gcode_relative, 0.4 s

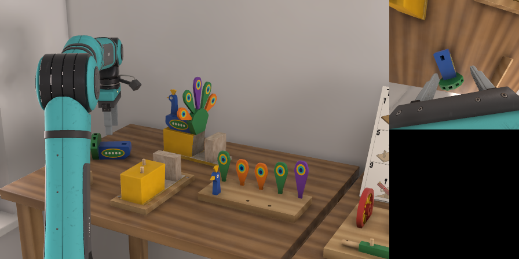R 781 248 109, -1 -1 -100, -96 -27 1, 74. Base. Camera -848 -605 745, 89 32 -34, 34 -94 -1

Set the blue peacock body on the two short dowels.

G91 G1 X12.7 Y11.9 Z-8.8 A0.1 B-0.2 C1.7 S74.3
